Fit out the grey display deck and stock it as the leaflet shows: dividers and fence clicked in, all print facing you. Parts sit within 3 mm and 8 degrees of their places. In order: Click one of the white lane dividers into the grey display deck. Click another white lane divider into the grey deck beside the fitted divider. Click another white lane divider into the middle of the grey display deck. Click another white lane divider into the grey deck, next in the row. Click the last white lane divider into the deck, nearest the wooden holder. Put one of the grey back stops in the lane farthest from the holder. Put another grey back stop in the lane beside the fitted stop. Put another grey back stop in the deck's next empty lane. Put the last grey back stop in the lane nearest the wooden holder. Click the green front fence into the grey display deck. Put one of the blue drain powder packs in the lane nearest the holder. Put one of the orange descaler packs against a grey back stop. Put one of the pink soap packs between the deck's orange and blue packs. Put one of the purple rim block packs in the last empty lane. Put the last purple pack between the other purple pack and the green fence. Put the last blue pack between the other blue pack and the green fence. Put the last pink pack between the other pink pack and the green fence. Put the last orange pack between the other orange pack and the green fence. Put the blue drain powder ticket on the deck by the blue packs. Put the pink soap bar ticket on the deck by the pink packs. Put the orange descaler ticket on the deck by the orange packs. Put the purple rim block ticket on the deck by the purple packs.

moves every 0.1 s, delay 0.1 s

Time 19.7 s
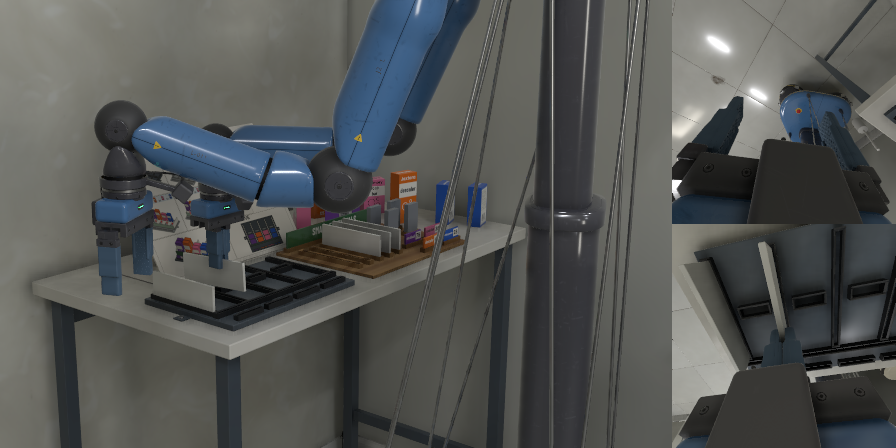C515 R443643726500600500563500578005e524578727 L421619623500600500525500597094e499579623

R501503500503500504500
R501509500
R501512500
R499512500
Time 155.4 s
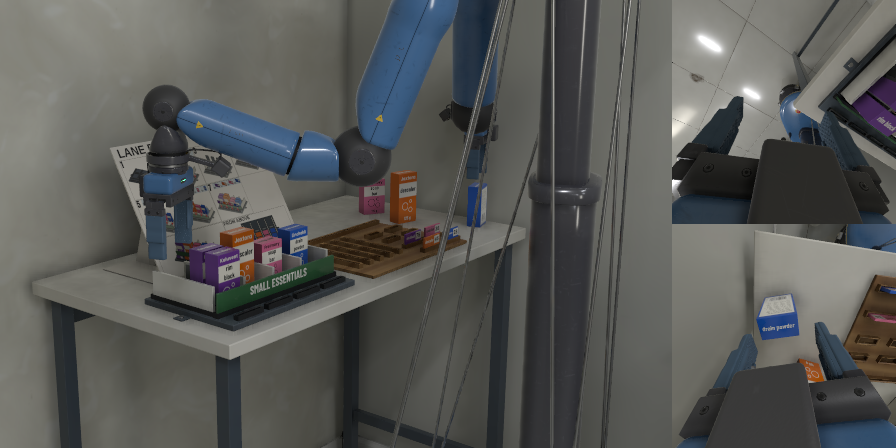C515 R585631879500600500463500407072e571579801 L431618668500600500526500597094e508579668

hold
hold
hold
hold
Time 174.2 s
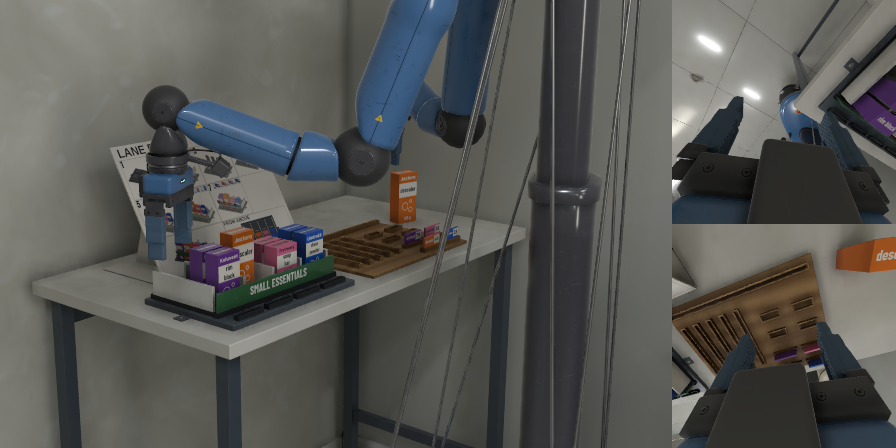C515 R525620854496600504574500567076e561583782 L430619667500600500526500597094e508579668

R525504557499503498500
R525506554499503498500
R520509542499503498500
R513512529500502498500
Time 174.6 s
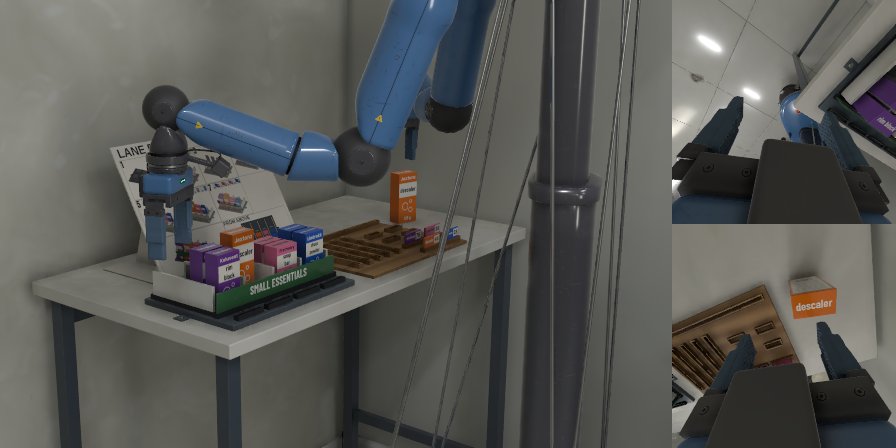C515 R538622881499600500578501563076e557577806 L430619668500600500526500597094e508579668

R507511515
R503508506
R500505502
hold
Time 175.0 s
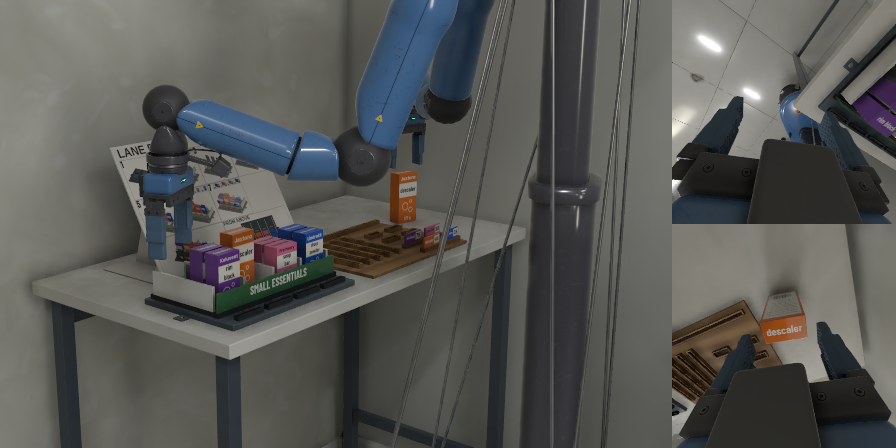C515 R540626887500600500579500562076e557575809 L430619668500600500526500597094e508579668

hold
hold
R500512500
R500523500
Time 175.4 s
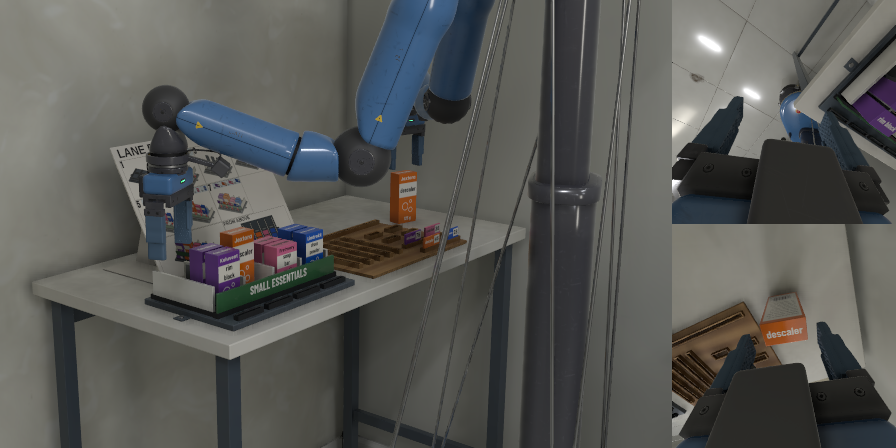C515 R540628887500600501579500562076e557575809 L430619667500600500526500597094e508579668

R500520500499501500500
R500512500500501500472
hold
hold
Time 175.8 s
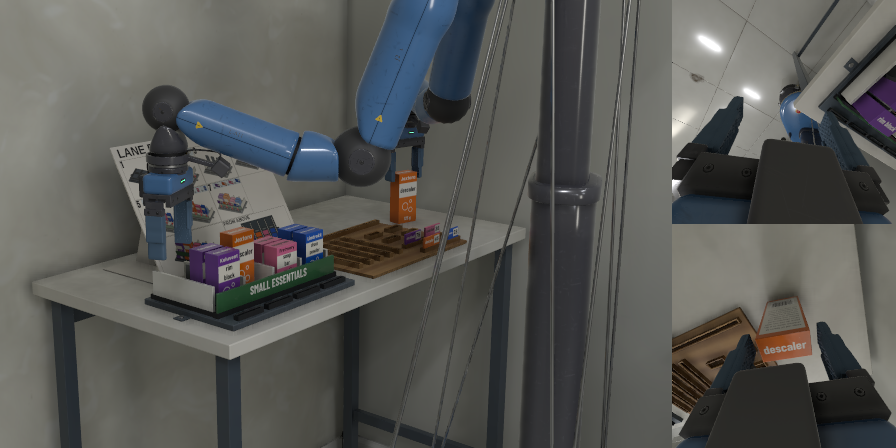C515 R540636887500600500579500561076e557575809 L430619668500600500526500597094e508579668

R500500500
hold
hold
hold
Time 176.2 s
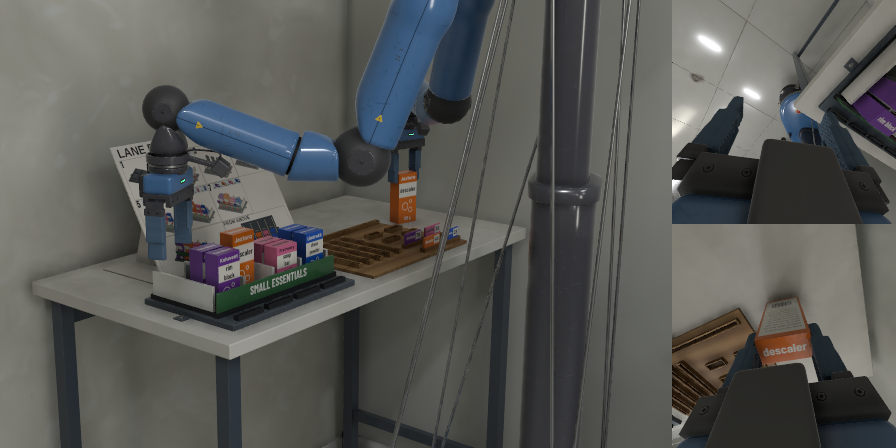C515 R540636887500600500579500561056e557575809 L430619667500600500526500597094e508579668

hold
R500498500
R500489500
R500479499
R498476493500499501500
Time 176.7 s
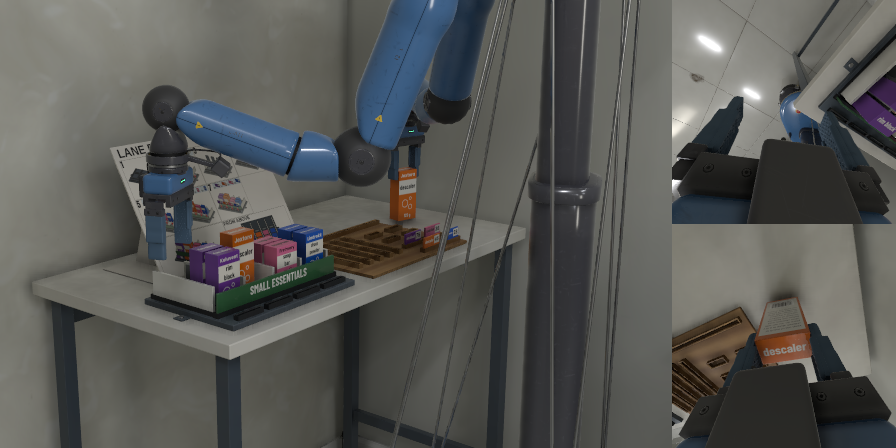C515 R540631887500600500579500561056e557576809 L430619668500600500526500597094e508579668

R494478484
R488479469500499502500
R482481455501499504500
R479484446501498504500
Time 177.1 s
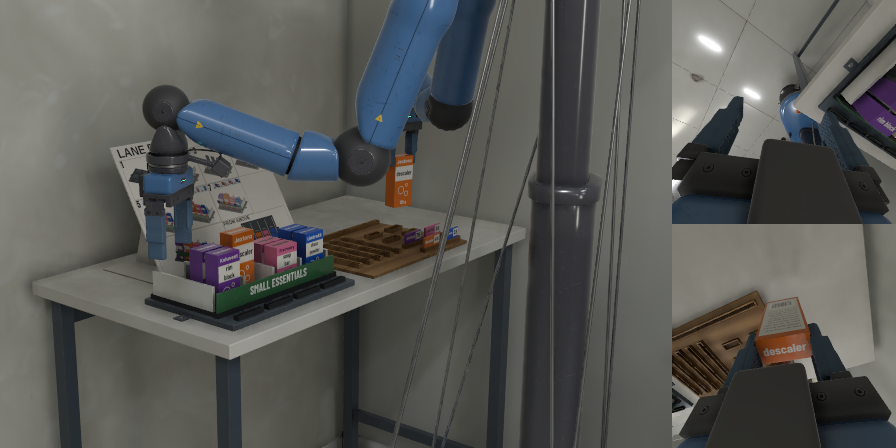C515 R535622874496600502578502562056e558580798 L430619668500600500526500597094e508579668

R478485443500498504500
R478486442500498505500
R477487442500498505500
R477488441500498505500
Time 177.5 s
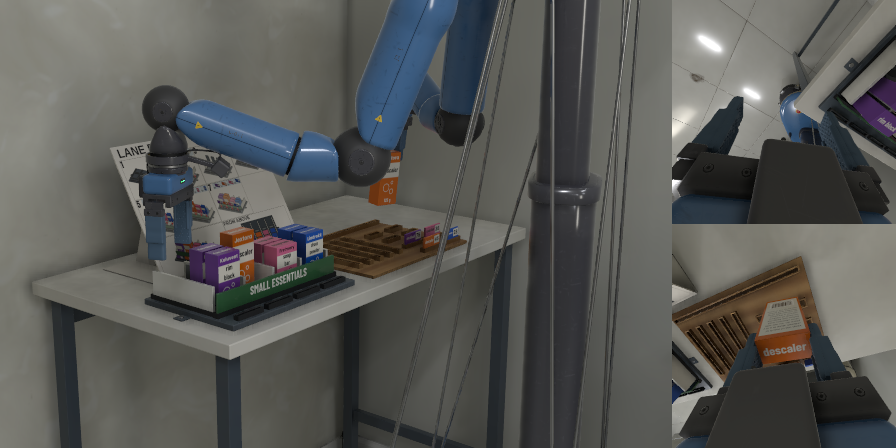C515 R526616851491600503576506565056e561583783 L430619667500600500526500597094e508579668

R477488442499497505500
R477488442499497504500
R477488441499497504500
R476488441498497505500
